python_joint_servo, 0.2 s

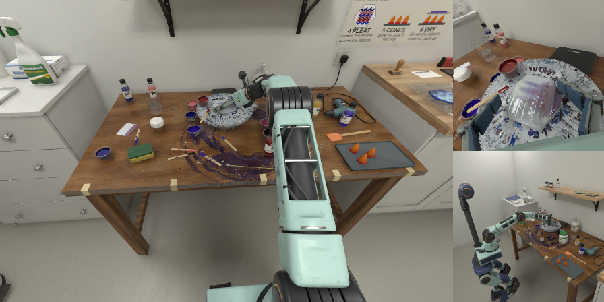R joints 5 65 -5 49 -113 -48 -93, 854 85 88, 55 58 -59, 73 -68 1, 128. Torso joints 256. Base. Head -4 45. Camera 1 129 615, 71 -5 -71, -7 -100 0
arm.servo_j([0.082, 1.142, -0.083, 0.861, -1.972, -0.842, -1.621])
arm.gripper.move(0.128)
torso.move(0.256)
base.move(0.000, 0.000, 0.000)
head.move(-0.069, 0.784)

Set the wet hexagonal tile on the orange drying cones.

arm.servo_j([0.082, 1.142, -0.082, 0.863, -1.971, -0.840, -1.623])
